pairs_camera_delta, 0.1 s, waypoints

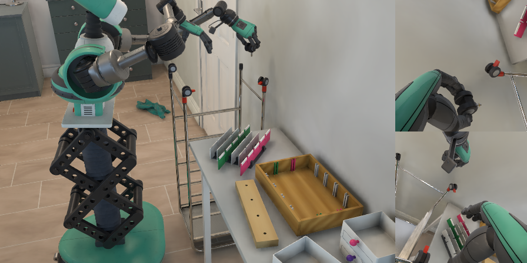R -12 -336 1694, 3 87 48, 99 -9 9, 96, tips 15 -12 123, 21 106 124, 4 106 125, -13 107 122, -28 104 102. L 243 -385 1853, 42 53 74, -69 -34 64, 30, tips 15 -21 124, 23 -67 125, 7 -66 125, -10 -43 56, -22 -41 51. Base. Camera 927, -3 -87 -49

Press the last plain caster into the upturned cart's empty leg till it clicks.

R: position x=-2 y=+0 z=-1 rotation rx=+0.2 ry=+0.1 rz=-0.1 | L: position x=-1 y=+0 z=-2 rotation rx=+0.4 ry=+0.6 rz=+0.0 grip=-14 thumb thumb_x=+1 thumb_y=-16 thumb_z=-3 index index_x=-1 index_y=+7 index_z=-2 middle middle_x=-1 middle_y=+9 middle_z=-3 ring ring_x=+0 ring_y=+1 ring_z=+0 little little_x=+1 little_y=+1 little_z=+1 | base forward=+6 left=+46 turn_left=+2.7
